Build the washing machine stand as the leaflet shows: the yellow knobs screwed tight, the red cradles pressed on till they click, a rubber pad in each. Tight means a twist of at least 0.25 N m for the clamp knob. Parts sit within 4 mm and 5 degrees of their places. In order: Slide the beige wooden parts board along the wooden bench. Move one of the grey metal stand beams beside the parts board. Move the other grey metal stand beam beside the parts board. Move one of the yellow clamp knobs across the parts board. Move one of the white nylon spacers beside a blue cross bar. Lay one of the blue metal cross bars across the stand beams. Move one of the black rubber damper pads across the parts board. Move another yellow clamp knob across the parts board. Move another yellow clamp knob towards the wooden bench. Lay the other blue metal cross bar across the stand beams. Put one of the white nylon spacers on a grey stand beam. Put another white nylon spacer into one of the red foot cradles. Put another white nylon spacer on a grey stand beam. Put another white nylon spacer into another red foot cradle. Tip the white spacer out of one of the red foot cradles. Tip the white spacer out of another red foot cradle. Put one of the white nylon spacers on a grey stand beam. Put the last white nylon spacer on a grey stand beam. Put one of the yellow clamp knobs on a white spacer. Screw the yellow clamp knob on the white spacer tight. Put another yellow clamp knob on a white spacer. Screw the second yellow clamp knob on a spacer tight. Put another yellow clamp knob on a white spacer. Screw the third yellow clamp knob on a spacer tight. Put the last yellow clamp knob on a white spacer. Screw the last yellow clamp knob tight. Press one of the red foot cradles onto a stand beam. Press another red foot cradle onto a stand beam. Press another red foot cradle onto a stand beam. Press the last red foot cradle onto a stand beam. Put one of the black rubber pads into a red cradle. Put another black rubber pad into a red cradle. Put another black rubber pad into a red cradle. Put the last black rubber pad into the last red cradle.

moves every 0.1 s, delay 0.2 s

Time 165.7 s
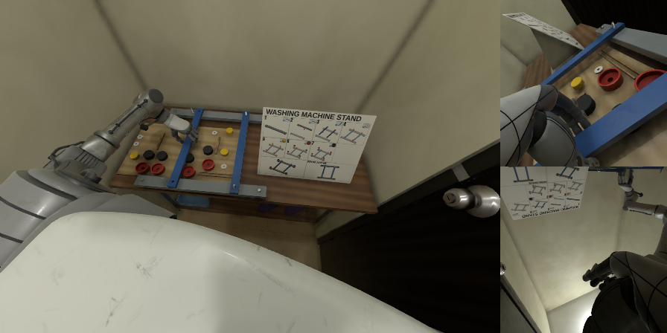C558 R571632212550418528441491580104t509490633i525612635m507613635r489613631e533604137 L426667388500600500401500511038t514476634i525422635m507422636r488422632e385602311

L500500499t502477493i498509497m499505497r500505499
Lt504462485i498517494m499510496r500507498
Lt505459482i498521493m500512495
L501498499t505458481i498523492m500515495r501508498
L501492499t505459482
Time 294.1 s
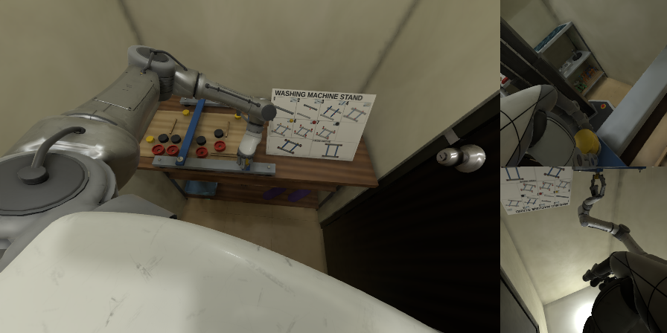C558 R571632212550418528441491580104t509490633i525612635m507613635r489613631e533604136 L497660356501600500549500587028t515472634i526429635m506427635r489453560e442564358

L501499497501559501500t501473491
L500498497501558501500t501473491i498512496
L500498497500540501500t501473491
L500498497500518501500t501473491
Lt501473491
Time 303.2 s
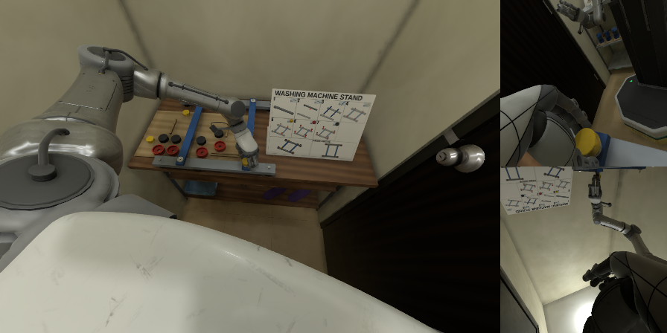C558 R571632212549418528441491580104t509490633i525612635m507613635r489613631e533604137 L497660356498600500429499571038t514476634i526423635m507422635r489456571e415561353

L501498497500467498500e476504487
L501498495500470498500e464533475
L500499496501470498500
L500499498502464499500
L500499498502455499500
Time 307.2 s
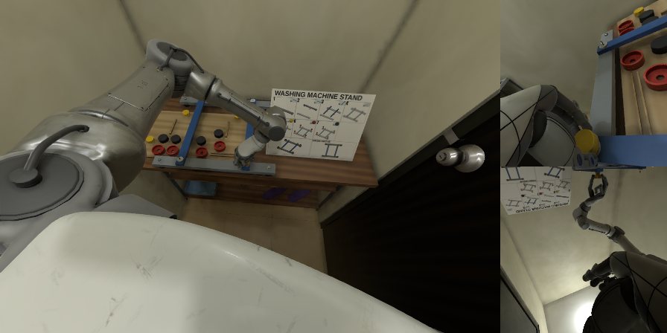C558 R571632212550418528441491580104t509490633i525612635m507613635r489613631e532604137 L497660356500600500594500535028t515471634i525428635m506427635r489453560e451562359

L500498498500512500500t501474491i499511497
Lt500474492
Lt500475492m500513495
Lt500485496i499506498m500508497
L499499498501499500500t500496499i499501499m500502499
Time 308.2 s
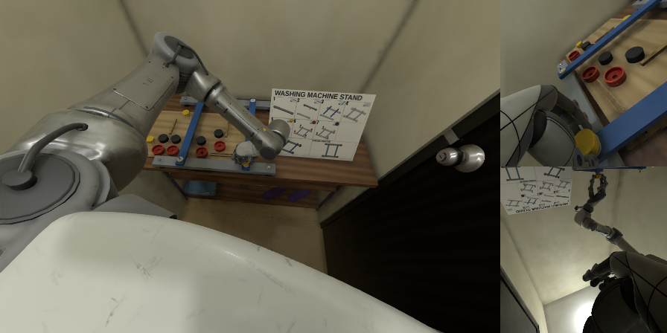C558 R571632212550418528441491580104t509490633i525612635m507613635r489613631e532604137 L497660356500600500599500489032t515474634i526426635m507425636r489453560e454559360

L499499499500443500500t499504500m500496500
L499499500500442500500t500503500m500498500e481505499
L499500500500442500500t500501500i501500500r500502503
L500499500500442499500i500501500r500503507
L499499499500441499500t500499500r500503507e460504495
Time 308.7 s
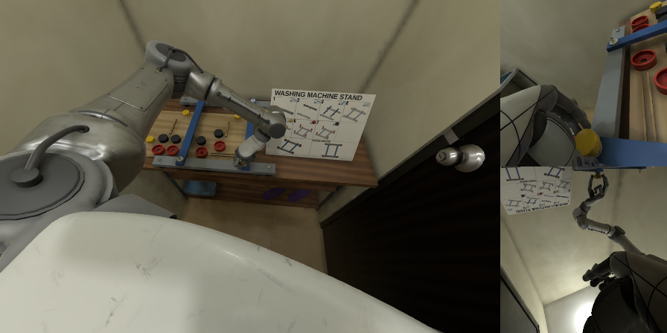C558 R571632212550418528441491580104t509490633i525612635m507613635r489613631e532604137 L497660356499600500579500562040t514477634i525422635m507421636r489453560e449563359

L499499500500441499500r500501506e457499494
L499499500499441499500i500499500r500500504
L499499500500442499500m500501499r500500503e451495489
L499499500500442499500
L499499499500444498500r500500501e455488486
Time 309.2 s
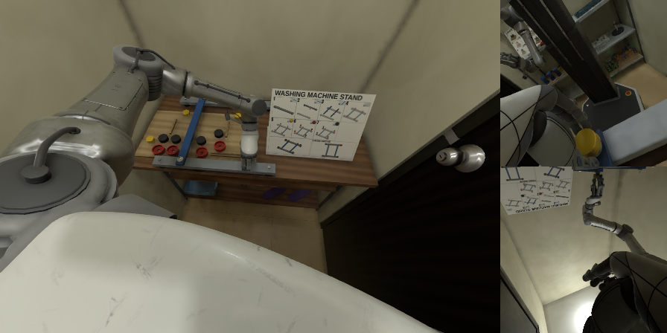C558 R571632212550418528441491580104t509490633i525612635m507613635r489613631e533603137 L497660356499600500487500599038t514477634i525423635m507421636r489456569e430563357

L499499499501451498500
L499499499501458499500e477479493
L500500499501462499500
L501499499501466498500e478495490
L502497496500471498500e466524479
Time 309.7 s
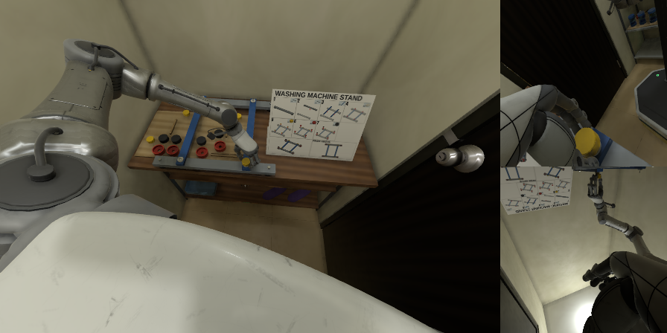C558 R571632212549418528441491580104t509490633i525612635m507613635r489613631e533604137 L497661356498600500413498550038t514477634i526422635m507422635r489456571e412557352

L500498495500472498500
L499499498501470499500
L500500498502462499500
L500500499502453499500
L500500499502446499500
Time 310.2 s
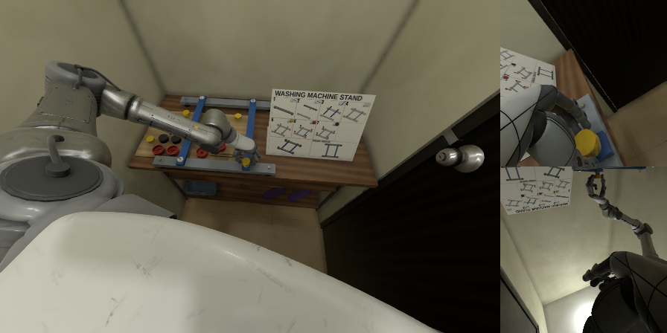C558 R571632212549418528441491580104t509490633i525612635m507613635r489613631e533604137 L497660356498600498400498497038t514477634i526422635m507422635r489456571e398568342

L500499500502444499500
L500498500503459500500e510547476
L500499500503481500500
hold
hold
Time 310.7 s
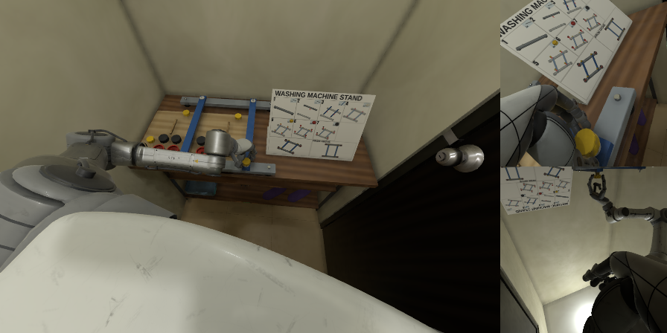C558 R571632213550418528441491580104t509490633i525612635m507613635r489613631e533604137 L497660356500600498436499423038t514477634i526422635m507422635r489456571e394599324

L501499499500501500500
L501499499500502500500t501496500i500504500m500504500
L501499499500503500500
L500499499500506501500i500504500m500504500
L500500499500523501500t500501500i500504500m500499500
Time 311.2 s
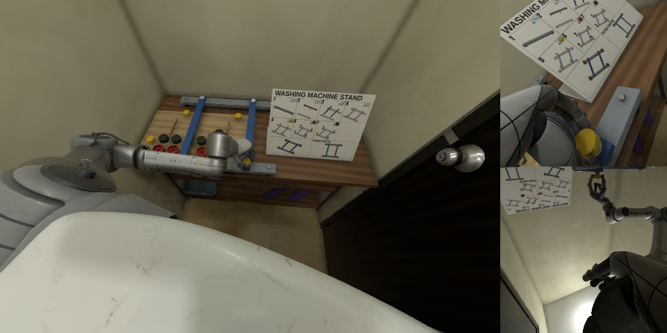C558 R571632213550418528441491580104t509490633i525612635m507613635r489613631e533604137 L497660356500600500438500421037t514476634i526423635m507423635r489456571e394600323

L501500499500542500500t500494499m500503499
L501500499499552500500t502478494i499511497m499511496r500500498
L500499499499552499500t504463486i498518494m499518493r500500497
L500498500499543499500t505459483i497520493m499519492r500500497e521432542
L500498500499533499500t505459483i497520493m500519492r500500497
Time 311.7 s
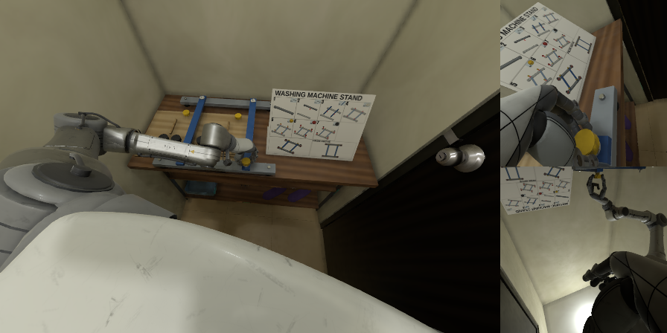C558 R571632213549418528441491580104t509490633i525612635m507613635r489613631e533604137 L497661356499600500408499461030t515473634i526427635m507426635r489456571e392584332

L500498500499529500500t504460483r500500497
L500498501499528501500t504460483r500500497e536456528
L500498501500528501500t504463485i497519494m500518493r500500497e526483516
L500498500500530501500t503466487i497519494m500517494r500499497e515505507
L500498500499531500500t503469488i497518494m500516494r500499497
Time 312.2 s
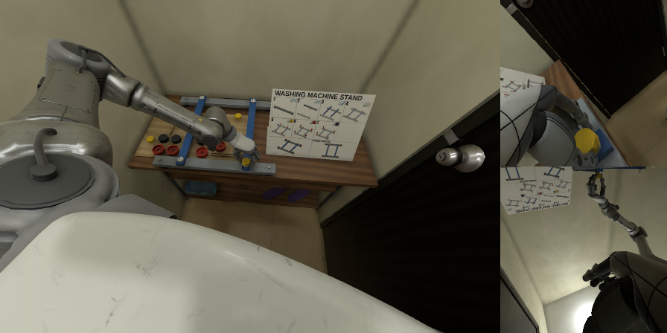C558 R571632213550418528441491580104t509490633i525612635m507613635r489613631e533604137 L497661356500600500403500523028t515471633i526427635m506427634r489456566e406556350

L501498499499537500500t502471490i497517495m500515495
L501498499499546501500t502473491i497516496r500499498
L501498499500552501500t502474492i497515496m500514495e540512513
L501498499500554501500t501475492i497514496r500499499
L501498499500555501500t501476493i497513496m499513496r500499499e547505512
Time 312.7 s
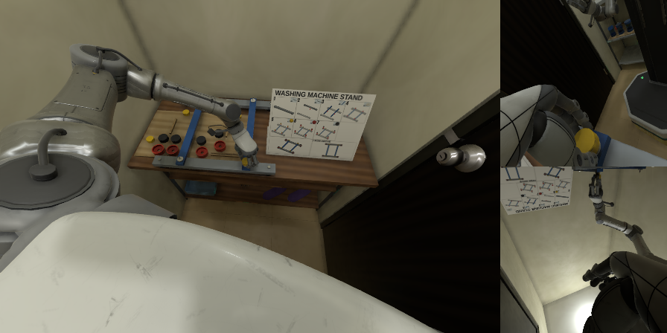C558 R571632212550418528441491580104t509490633i525612635m507613635r489613631e533603137 L497660356500600500435500576028t515471634i527427635m507426635r489455562e416562353

L501498499500555501500t501477493m499512496
L501498499500554501500t501476492e545501508
L501499499500554501500t501475492m500512495
L501498499501555502500t502473491i498514496m500513495e537498504
L501498499501554501500t502471490i498516495m500515494
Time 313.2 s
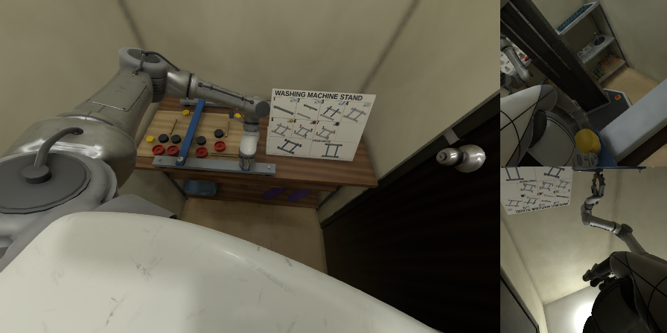C558 R571632212550418528441491580104t509490633i525612635m507613635r489613631e533604137 L497660356501600500524500597029t515472634i525427635m506427635r489454560e437565358

L501498499500541501500t502469489e523495502
L500498498500521501500t502470489
L500498498t502470489
Lt502470489
Lt501471490
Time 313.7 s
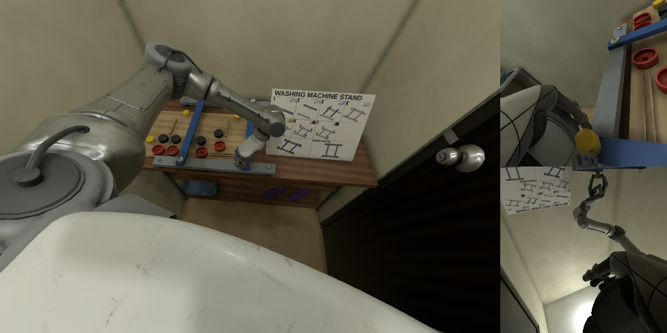C558 R571632212550418528441491580104t509490633i525612635m507613635r489613631e532604137 L497660356500600499584500554028t515471634i526427635m506427635r489454560e449563359

L499498498501512500500t500479494i498511497m501510496
L498498498501531500500t500480494
L498498498500544500500t500477493i498512497m501511496
L497498498500549501500t501474491i498513496m500512495e508492501
L497498498500537501500t501472491i498514496
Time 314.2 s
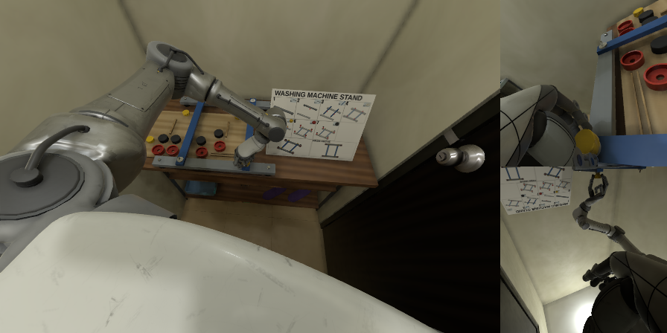C558 R571632212550418528441491580104t509490633i525612635m507613635r489613631e532604137 L496660356500600500593500537029t515472634i526427635m507427635r489454560e450563359

L497498498500518500500t501470490m499513495
L498498499501505500500t501468489i498515496m499514495
Lt501468488i498515495
Lt501469489i498514495m500513495
L498498499500499500500t500485496i499507498m500506498
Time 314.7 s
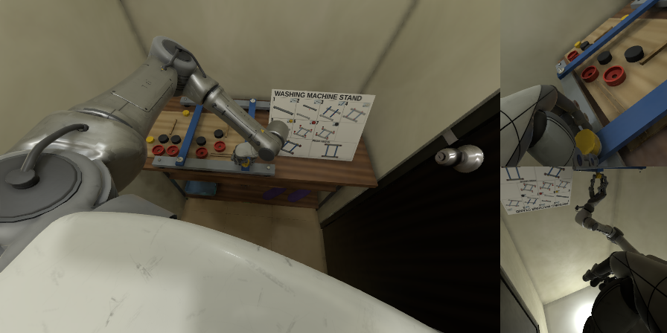C558 R571633212550418528441491580104t509490633i525612635m507613635r489613631e532604137 L496661356500600500599500487029t515473634i526428635m506428635r489454560e452561359

L498498499500498500500t500501500i499500500m501500500
L498498499500498500500i500499500m500499500
L498499499500497500500
L499499499500484500500t500499500i500499500m500499500
L499499499500463500500t500500499i500498500m500498500
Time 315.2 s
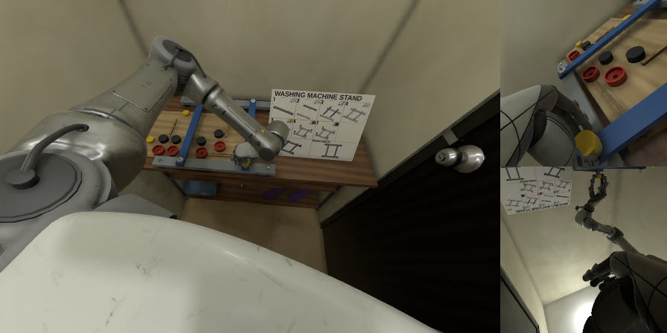C558 R571633212550418528441491580104t509490633i525612635m507613635r489613631e532604137 L496661356500600500599500488032t514476634i526427635m506427635r489454560e452561359

L500499500500448500500t500501499i500496500m500497500e492508499
L499500500500443500500
L499499500500443500500e481505499
L499499500499443500500i500499500m500499500r500501504
L500499500499443499500t500499501r500501506
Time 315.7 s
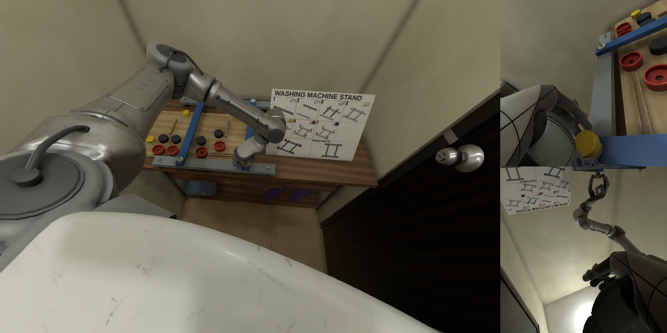C558 R571632212550418528441491580104t509490633i525612635m507613635r489613631e532604137 L496660356500600501586500551037t514477633i526424635m506424635r489454560e448564359

L499499500500442499500r500501506e462501495
L499499499500442499500i499500500r500501505
L499499499500443499500m501499500r500502505e455496491
L499499500500443499500
L500498500500442499500e452491486
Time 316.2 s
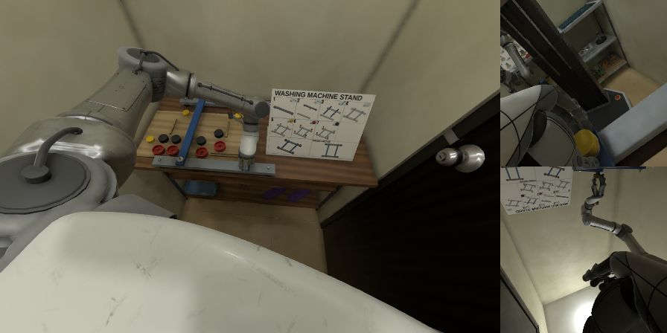C558 R571632212550418528441491580104t509490633i525612635m507613635r489613631e533604137 L496661356499600501502499600038t514476634i526423635m506423635r489455567e432565357

L500499499500444499500r500500501
L499499500501447499500e465483488
L499500500501452498500e475475492
L500498499501460498500e477489490
L502497497500467498500i500501500m499502500e466519479
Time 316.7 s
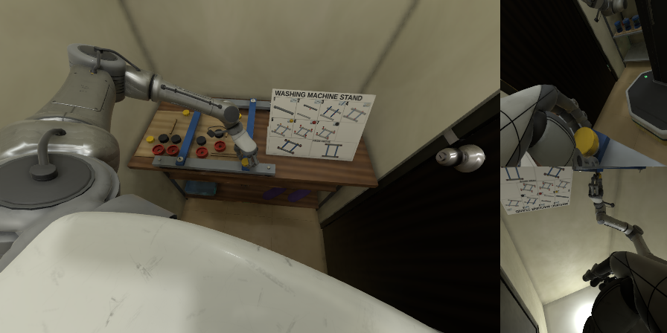C558 R571632212549418528441491580104t509490633i525612635m507613635r489613631e533604137 L496661356497600500418498557038t514476634i525422635m507421635r489457571e411559351

L502499496500469498500
L500500497501464498500
L500499498502457498500
L499499500502458499500
L499499501502474499500
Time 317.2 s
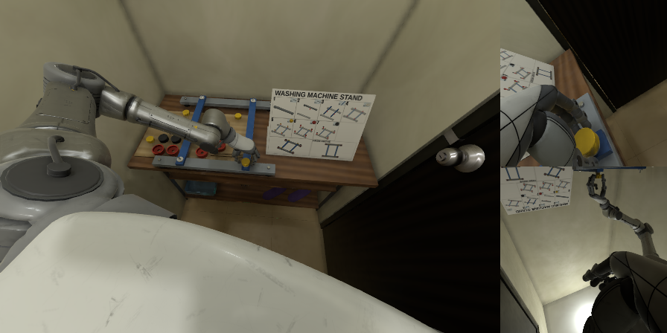C558 R571632212549418528441491580104t509490633i525612635m507613635r489613631e533604137 L496660355498600499400498496038t514476634i526422635m506422635r489457571e397569341

L501499500
Lm501500500
hold
hold
L500499499500501500500t500498500i500501500m500501500
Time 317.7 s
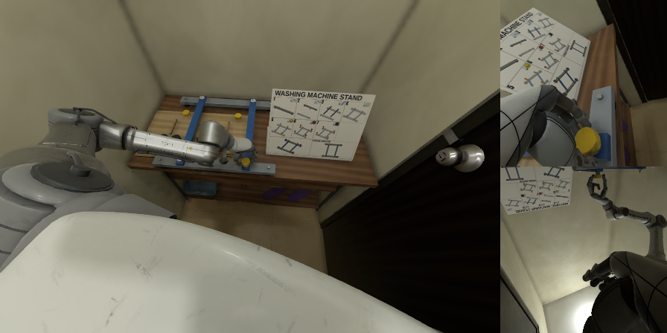C558 R571632213550418528441491580104t509490633i525612635m507613635r489613631e533604137 L496660356499600499409499459038t514476634i526422636m507423635r489457571e390585330

L500499499500502500500t501495500i500505500m500505500
L500499499500502500500t501495500
L500500498500506500500t501495500i500501500m499500500
L500500498500522500500t500493499i499505499m499504499
L500500499500537500500t502478493i498513496m499512495r500499498
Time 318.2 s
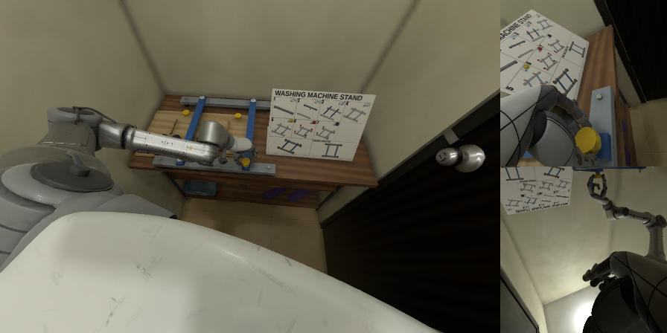C558 R571632213550418528441491580104t509490633i525612635m507613635r489613631e533604137 L496660356500600500408500460032t515473634i526424636m507425636r489457571e390584331

L500499501500539500500t504465486i497521494m500520492r500500497
L500498502499534500500t504462483i498522493m500521491r500500497
L498498503499530501500t504463484m500520492r500500497e540450533
L498498503500530501500t503464484r500500497e530477520
L499498501500533501500t503467486r500500497e517506508
